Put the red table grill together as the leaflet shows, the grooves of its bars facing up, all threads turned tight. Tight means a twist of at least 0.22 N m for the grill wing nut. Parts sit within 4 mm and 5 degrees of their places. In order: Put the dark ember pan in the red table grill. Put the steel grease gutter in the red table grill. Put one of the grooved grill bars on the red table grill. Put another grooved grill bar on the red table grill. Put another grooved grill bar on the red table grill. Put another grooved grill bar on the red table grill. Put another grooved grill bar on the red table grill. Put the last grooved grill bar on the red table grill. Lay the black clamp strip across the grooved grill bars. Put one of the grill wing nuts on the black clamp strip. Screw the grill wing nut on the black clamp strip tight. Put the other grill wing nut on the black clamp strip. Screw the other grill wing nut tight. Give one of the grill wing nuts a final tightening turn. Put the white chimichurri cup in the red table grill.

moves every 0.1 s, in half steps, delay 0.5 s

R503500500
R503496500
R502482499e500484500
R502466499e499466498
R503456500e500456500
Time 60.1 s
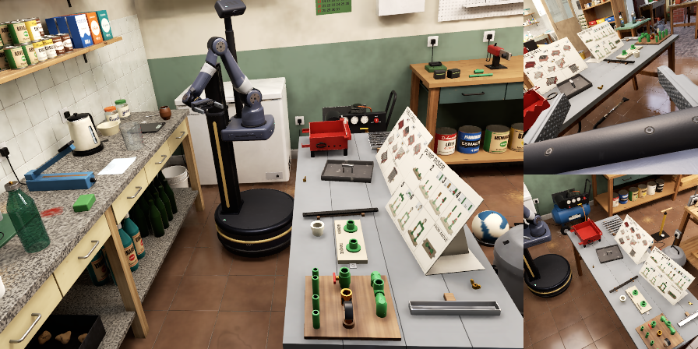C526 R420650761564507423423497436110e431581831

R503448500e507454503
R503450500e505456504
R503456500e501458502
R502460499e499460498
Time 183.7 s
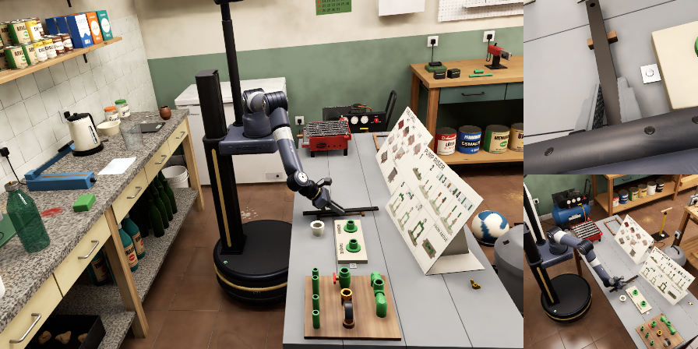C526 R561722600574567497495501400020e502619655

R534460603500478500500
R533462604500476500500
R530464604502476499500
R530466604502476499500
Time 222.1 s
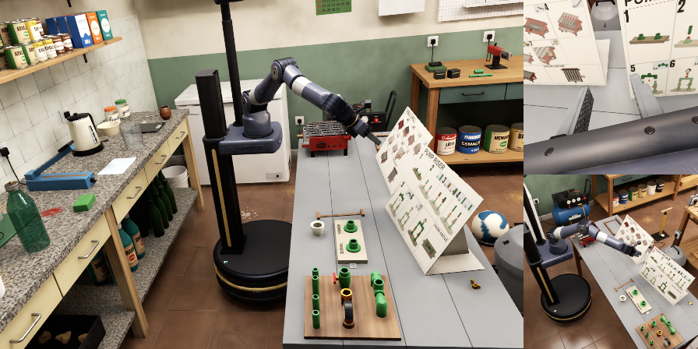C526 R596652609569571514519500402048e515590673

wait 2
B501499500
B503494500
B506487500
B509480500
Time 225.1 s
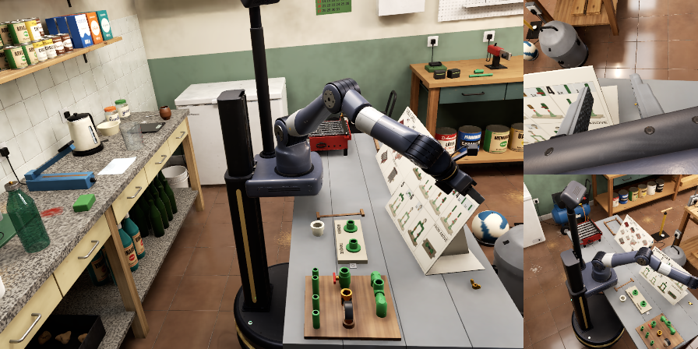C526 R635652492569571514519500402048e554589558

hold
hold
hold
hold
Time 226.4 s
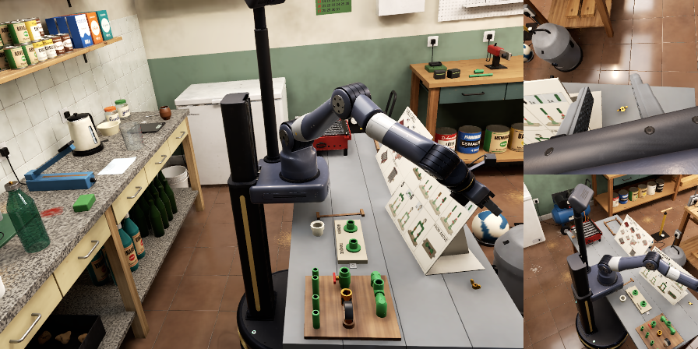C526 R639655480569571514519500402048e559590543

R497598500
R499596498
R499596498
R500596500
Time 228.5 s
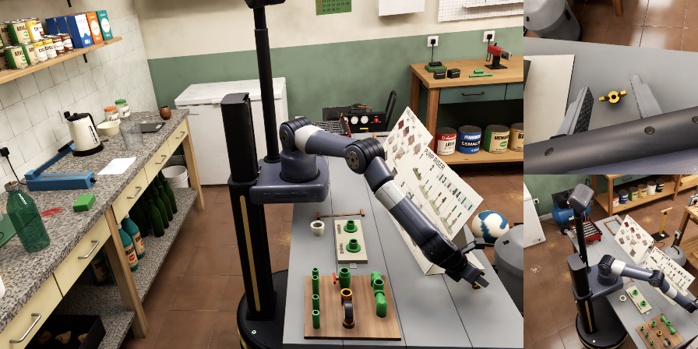C526 R642719485567571523532500405048e567631533

hold
R498498501500500500460
R498498501500500500460
R498498501499500498460
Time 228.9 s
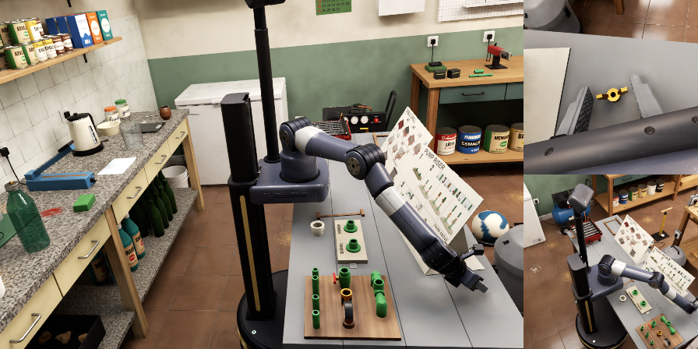C526 R642725485567571523532500405048e567636533

R498498501499500498463
hold
hold
hold
hold
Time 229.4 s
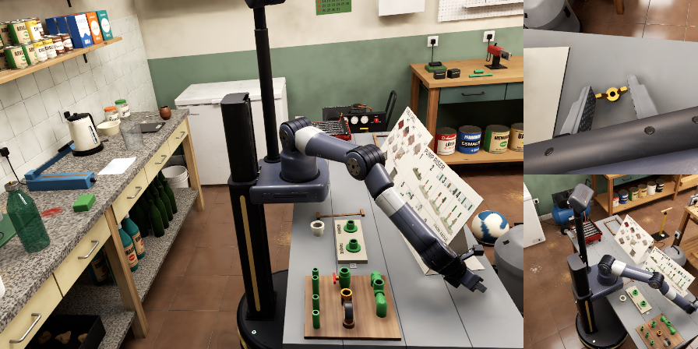C526 R642725485567571523532500405037e567637533

R501488502
R498478501
R496462501500498500500
R493448500
R483428500500494500500
R470414502500492500500
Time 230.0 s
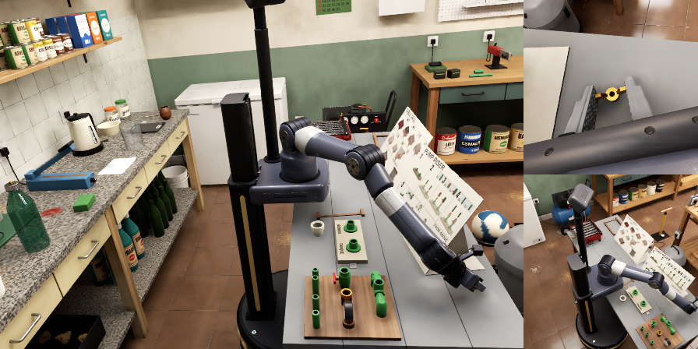C526 R642725485567570523532500405035e567637532

R457406506500490500500
R452404512501486502500
R454400521501484502500
R458402535500484500500
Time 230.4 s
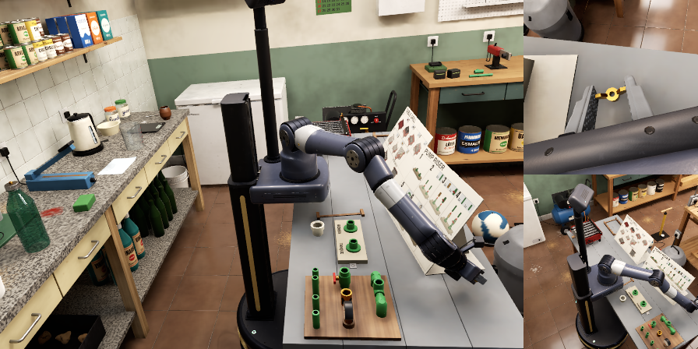C526 R641716485567570523533500406035e567630533

R463408551500484500500
R468412565500482500500
R477424578500478500500
R486434591503476500500
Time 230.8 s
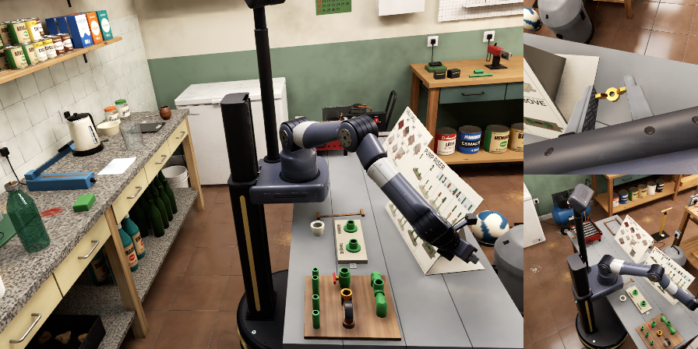C526 R632696486564571529541500409035e562613534

R495446600503476500500
R500456606500476500500
R503464611500474500500
R505470610501472502500
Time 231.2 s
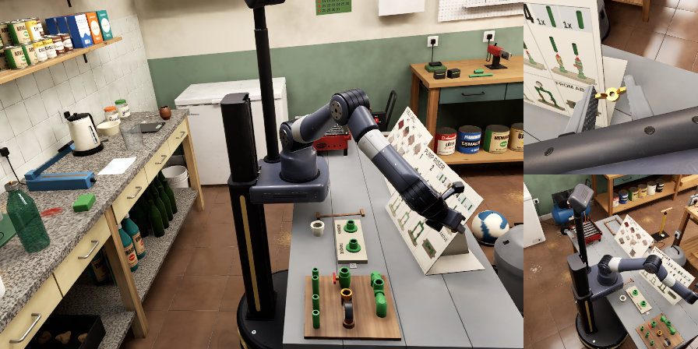C526 R625676498561571536552499414035e557594540

R507476610501472502500
R508478615502470499500
R505480614502470499500
R504482613500470500500
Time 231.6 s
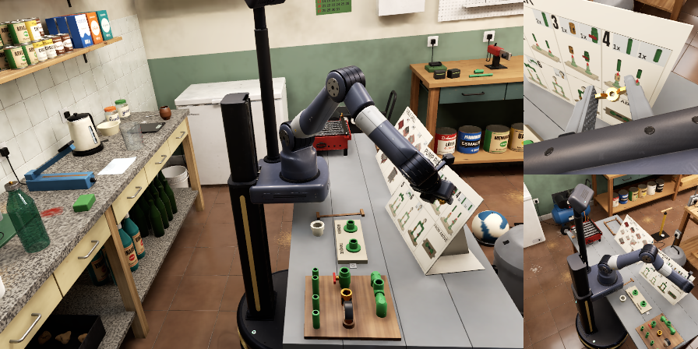C526 R624665519554571546566499425035e556579551

R503484611500468500500
R501484612500466500500
R502484609502466499500
R500486610503464500500
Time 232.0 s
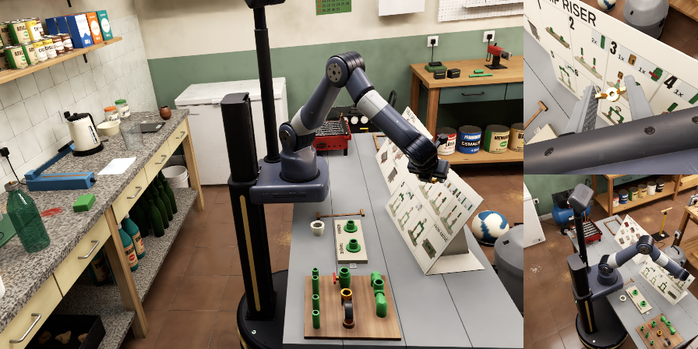C526 R626661543542571557580500440035e558571562

R497486610501462502500
R497484606500462500500
R497484603500462500500
R501486600502462499500
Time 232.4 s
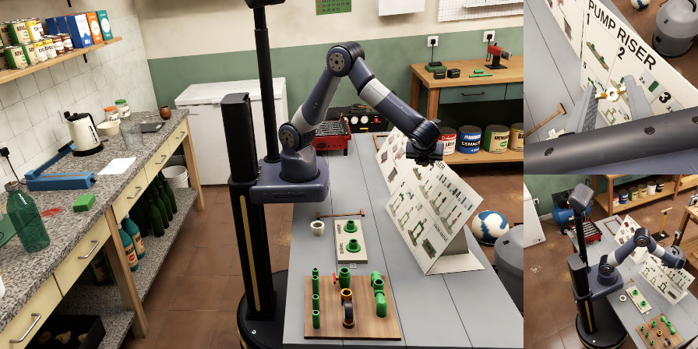C526 R627657567528571565592500461035e560565573

R504488598502464499500
R507488596500464500500
R513490597500462500500
R520496596503464500500
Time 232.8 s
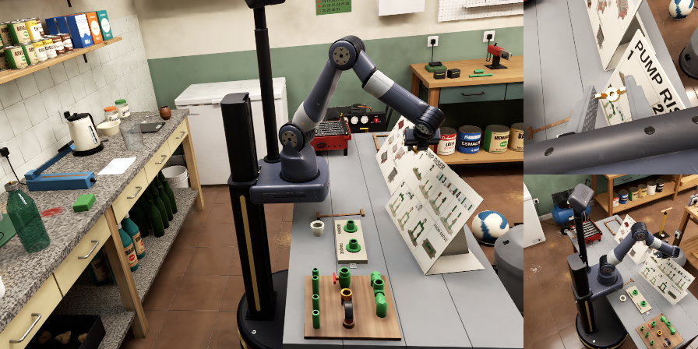C526 R627654591508571570599500489035e564562584

R530502597503468500500
R535506590500472500500
R534510574500478500500
R527510555502486499500
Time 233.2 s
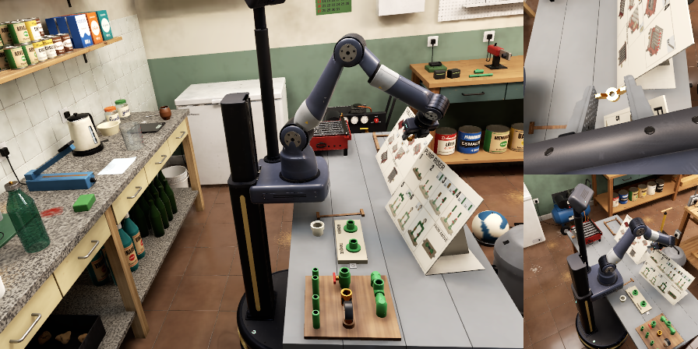C526 R628652613488571569599500517035e568562593

R513506528502494499500
R503500508
hold
hold
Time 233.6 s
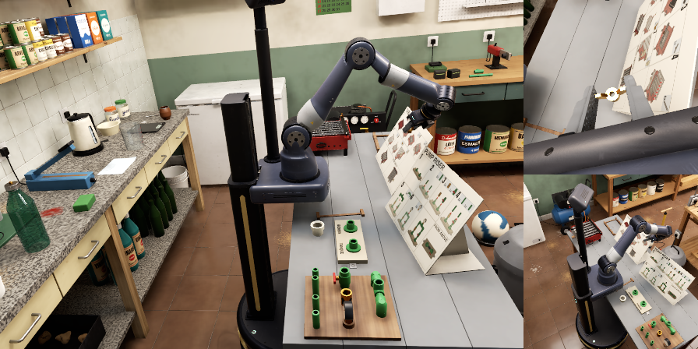C526 R635653633471571564592501540035e578568603

hold
hold
R498498497
R497500495
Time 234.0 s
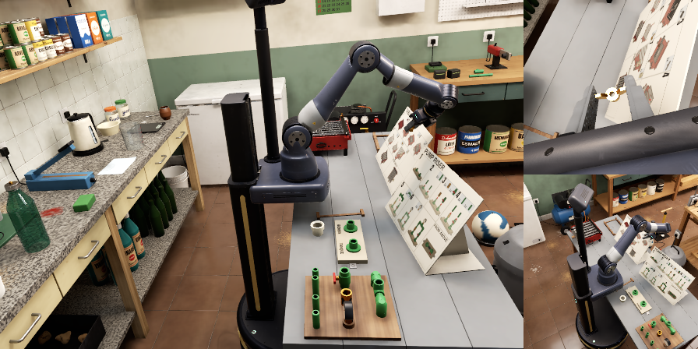C526 R638654639469571564590500544035e583571607

hold
R496498498
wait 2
B499502500
B496507500
B492514500
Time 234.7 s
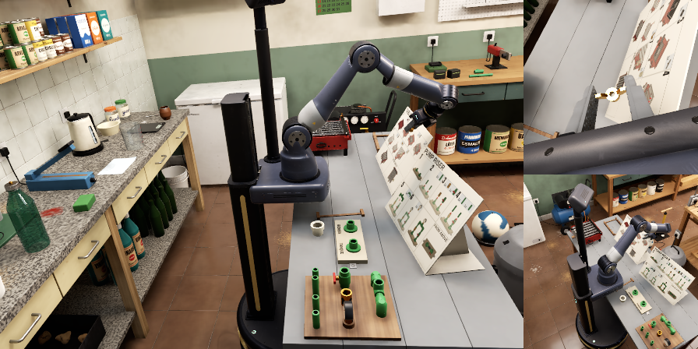C526 R638654638469571564590500544035e583571606

B487522500
B483530500
B479537500
B475543500
B472548500
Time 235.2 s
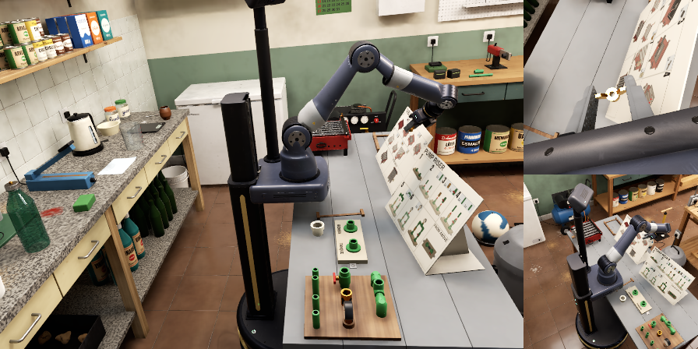C526 R637654639469571564590500544035e582571608

B470552500
B468555501
B467558501
B466560500
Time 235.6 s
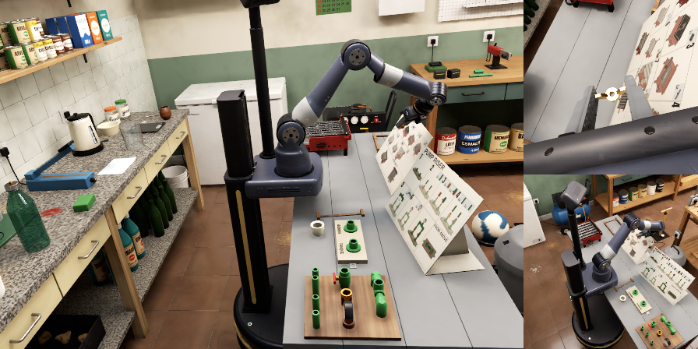C526 R632654652469571564590500544035e576571621

B465561500
B466559500
B466559500
B468556500
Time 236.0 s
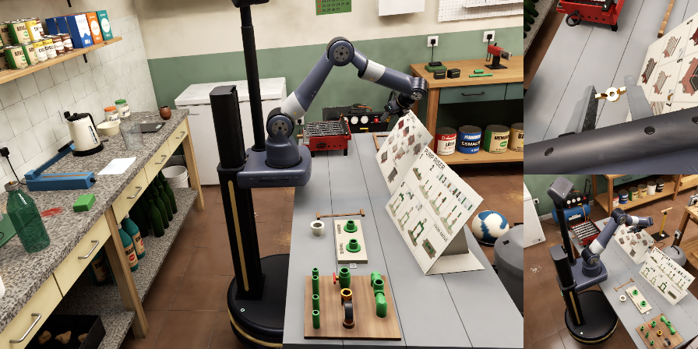C526 R622654676469571564590500544035e566571645

B470552500
B473547501
B476542501
B479536500
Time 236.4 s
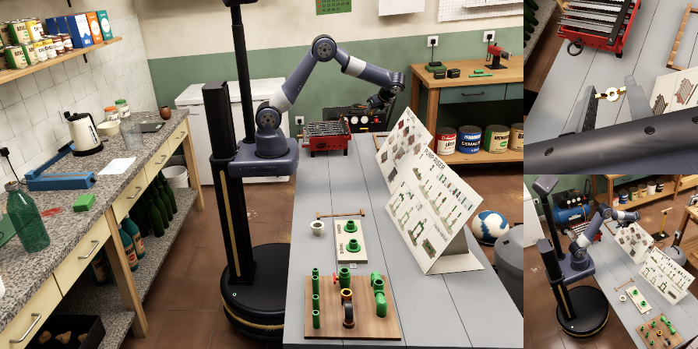C526 R610654704469571563590500544035e555571673

B483529500
B487523500
B491516500
hold
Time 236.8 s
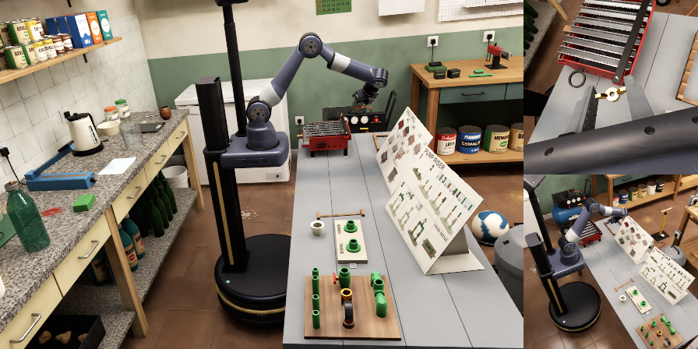C526 R600654729469571563590500544035e545571697

hold
hold
hold
hold
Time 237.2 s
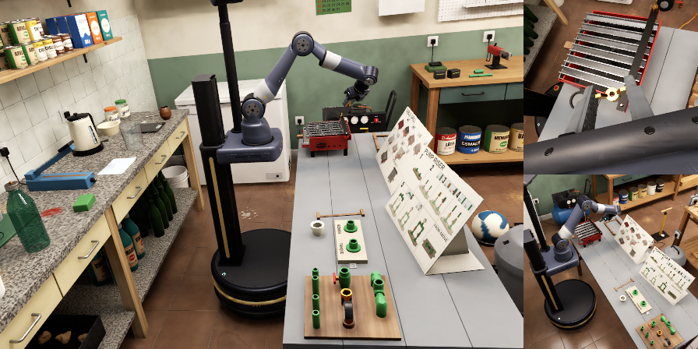C526 R594654743469571563590500544035e539571711

hold
hold
R497520500
R498546501
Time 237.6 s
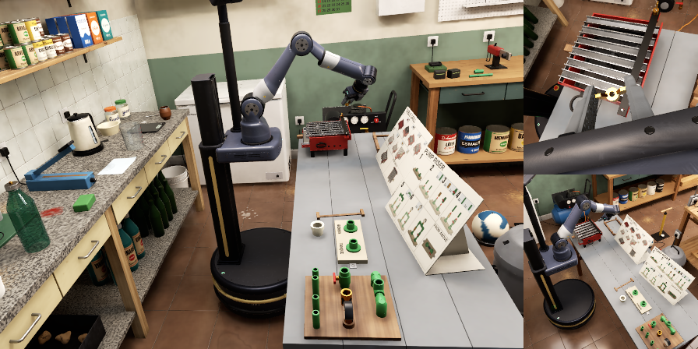C526 R593654745469571564590500544035e538571713

R498570501
R500584500
R498594501
R497590500
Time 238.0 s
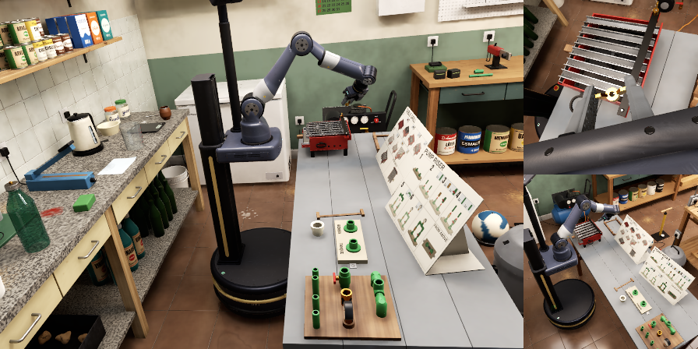C526 R593655745469571563590500544035e538571713

R497576500
R497556500
R497528500
R497508500
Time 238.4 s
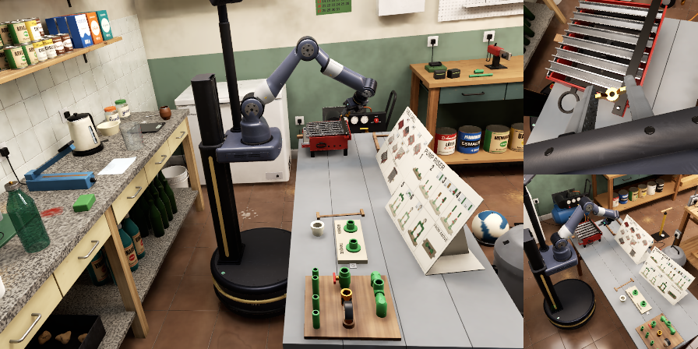C526 R593671745468570564590500544035e544577713

hold
hold
R493508493
R489518488
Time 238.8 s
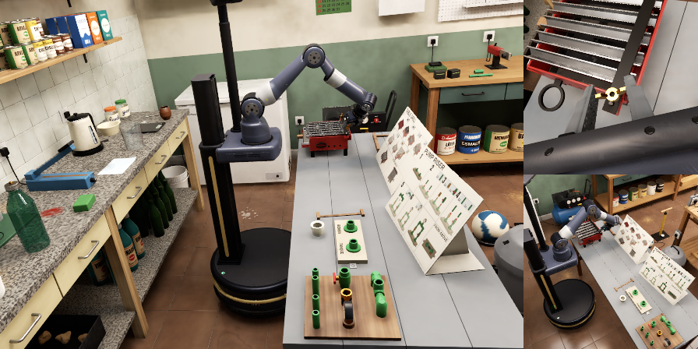C526 R593686746469570564590500544035e550586713

R490520490
R494518495
R496516498
R498514501
R500514500
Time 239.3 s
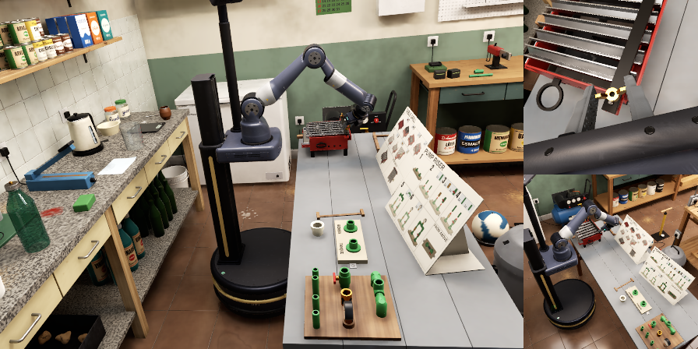C526 R593687745469571563590500544035e551587712

hold
hold
R499500498
R500488500
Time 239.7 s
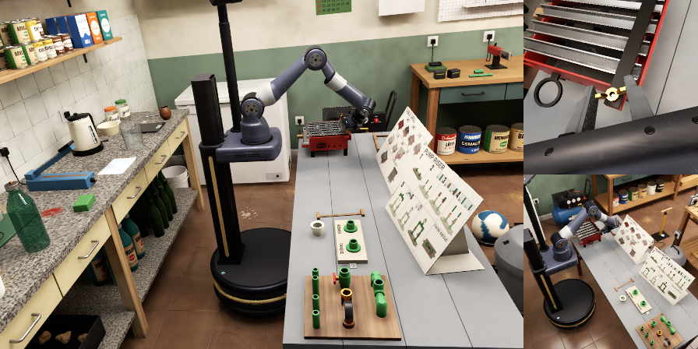C526 R592691744469570564590500544035e552588711

R513480505
R530480511
R542490517
R546500519
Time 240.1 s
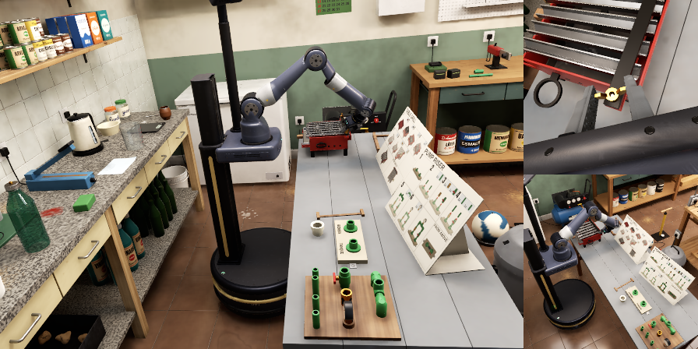C526 R592691744468570564590500544035e552589711

R532514514
R513524505
R501524502
R497518500
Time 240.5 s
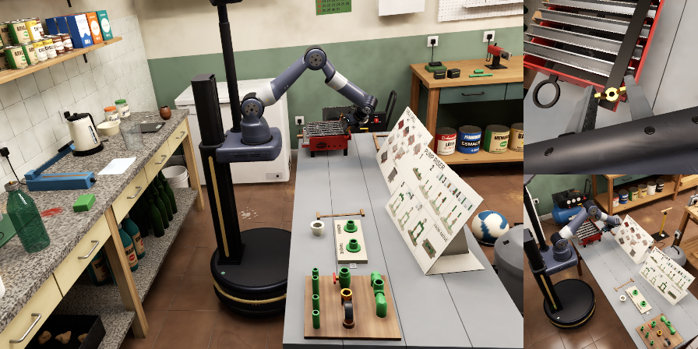C526 R595688745469571563590500544035e552589712

R494510499
R492504499
hold
R494498499
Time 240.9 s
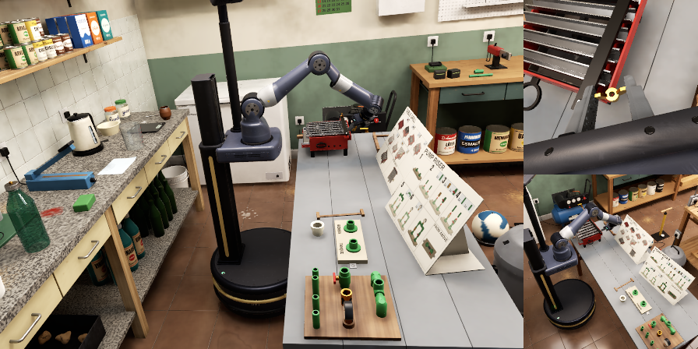C526 R602691748468571563590500544035e556595714

R494498499
R494498499
R494498499
hold
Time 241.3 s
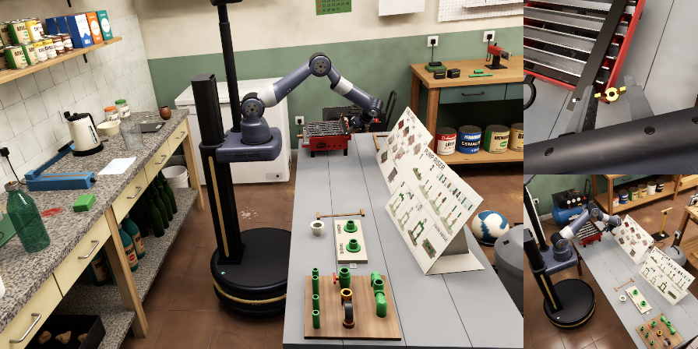C526 R602694748469571564590500544035e557596714

R496498501500498500500
hold
hold
hold
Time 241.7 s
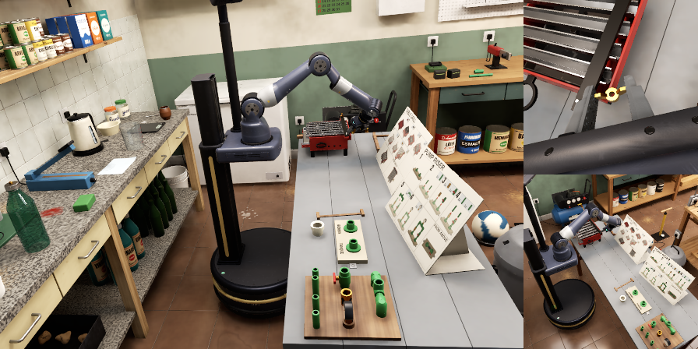C526 R601694748469571563590500544035e556596714

hold
hold
hold
hold
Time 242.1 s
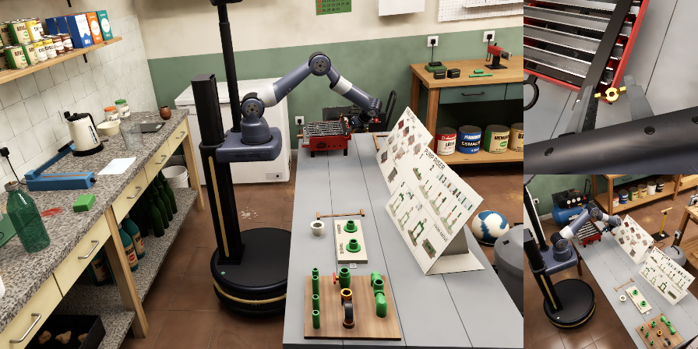C526 R600694748468571563589500545035e556596714

R500484500
R497468500
R481468491
R466478483
R458486479
R459492480
R473498487
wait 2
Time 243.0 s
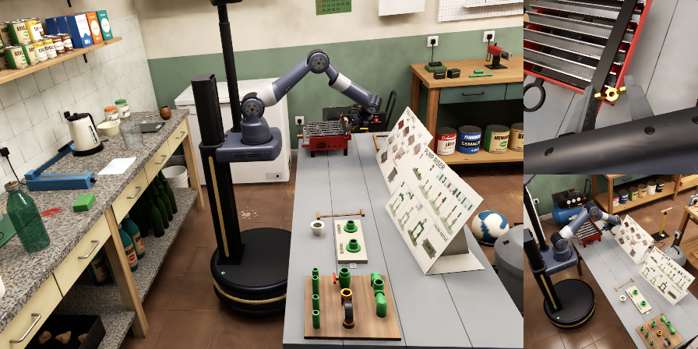C526 R599689748468571563589500545035e554592714

hold
R497506500
R498516501
R498520501
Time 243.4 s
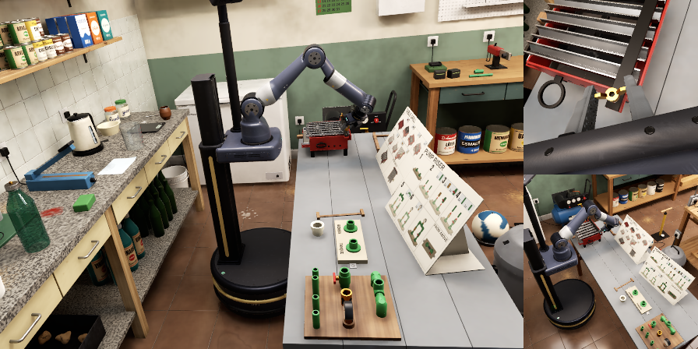C526 R592688744468571563589500545035e551586712

R497516500
R497516500
R498514501
hold
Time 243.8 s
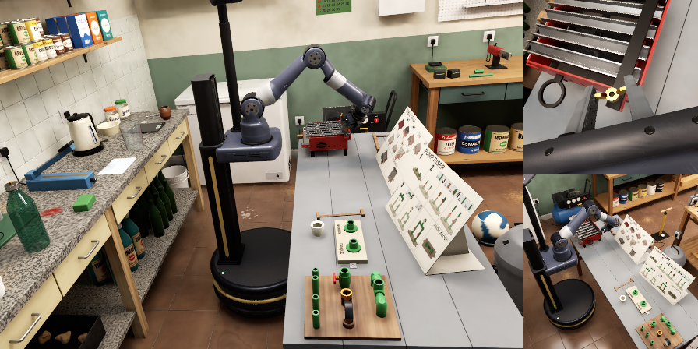C526 R592688744468571563589500545035e551587712

hold
R500508503499514498500
R500506503499526498500
R500506503500532500500
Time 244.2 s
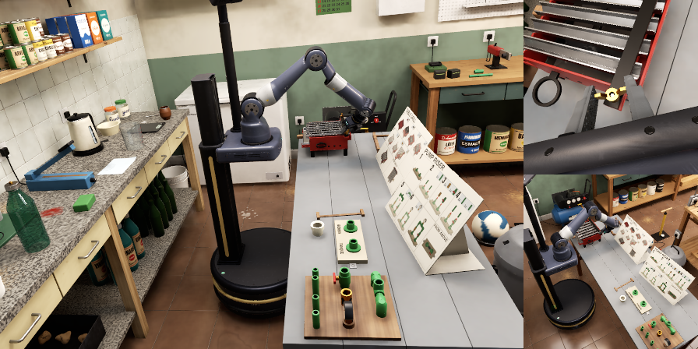C526 R592692744468570563589500545035e553589712

R498504501498534501500
R498504501497536500500
R498502501498536501500
R498502501498536501500
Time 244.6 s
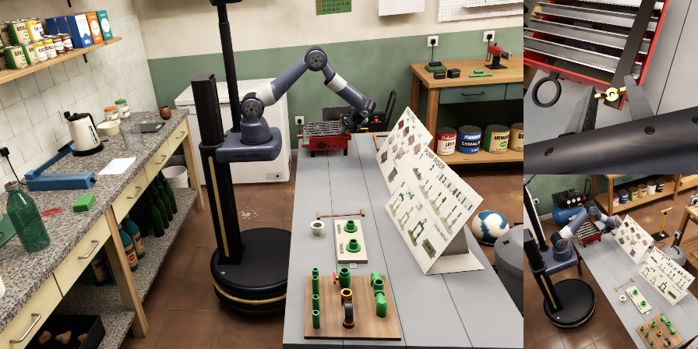C526 R592692744471570565591500541035e552589711

R498502501500534500500
R498502501500534500500
R498502501498536501500
R498502501498536501500
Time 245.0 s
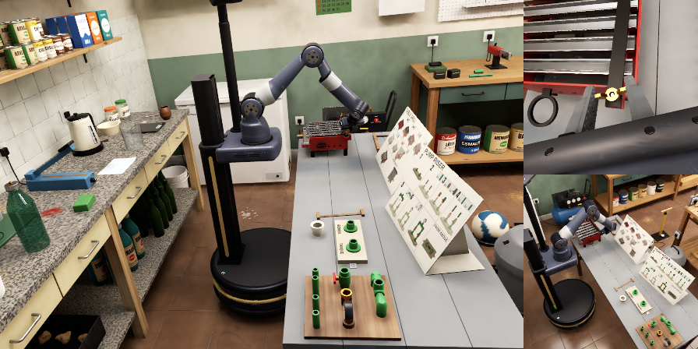C526 R592692744488570570598500517035e548584709

R498502501498534501500
R498502501498534501500
R498502501498534501500
R498502501498536501500
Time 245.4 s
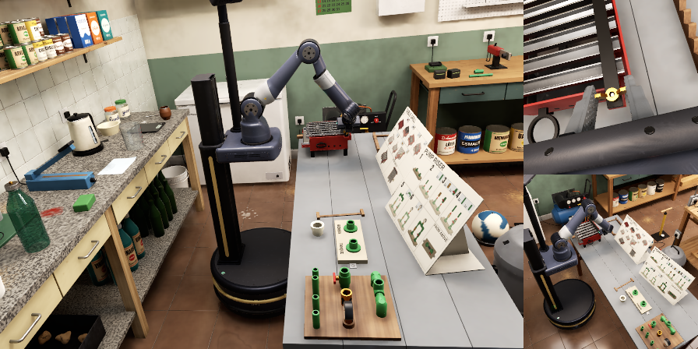C526 R593692744507570571600499491035e545579708

R498502501500536500500
R498502501500534500500
R497502500498534501500
R497502500498532501500
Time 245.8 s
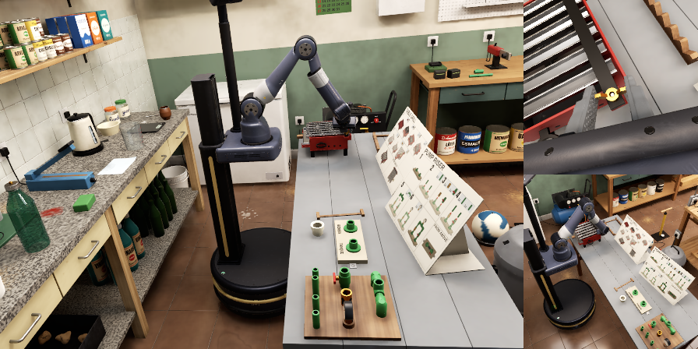C526 R593692744525570566594500465035e541575710

R496502501498528501500
R496498501500516503500
R494496502
R494494502500500500500
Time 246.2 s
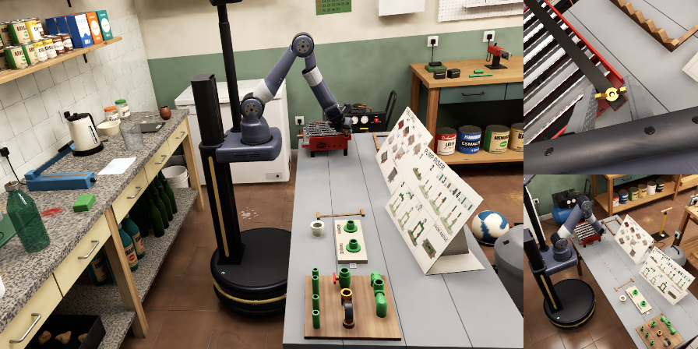C526 R594692744542570557581499441035e539572713

hold
hold
R494494502500500500510
hold
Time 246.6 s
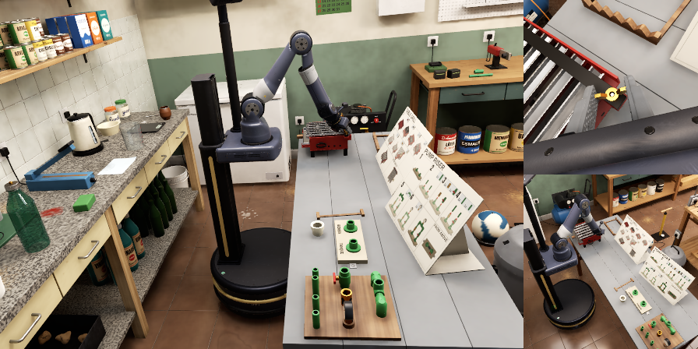C526 R594692743552571548567500426035e537571716

hold
hold
hold
R499500498496498508500
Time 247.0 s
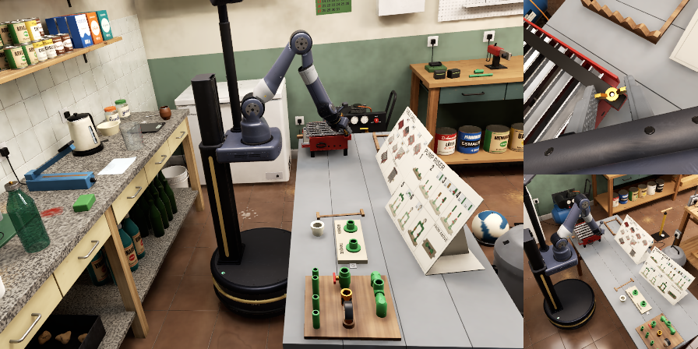C526 R594692743552571547567500426035e537570716

R499502498489498515500
R499502498484500516500
R497500500483500514500
R496500498488500514500
R498500497489500513500
